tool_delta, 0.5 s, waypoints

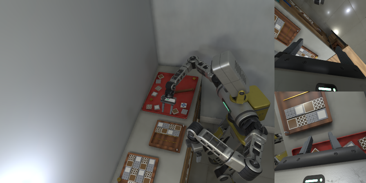R 1 1386 1117, -24 86 -45, -91 -4 41, 53. L 127 1169 645, 0 100 0, 19 0 -98, 110. Base. Camera 1466, -12 71 70, 99 16 0

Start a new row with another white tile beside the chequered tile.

R366630438498499509503 L500500500 B500500500
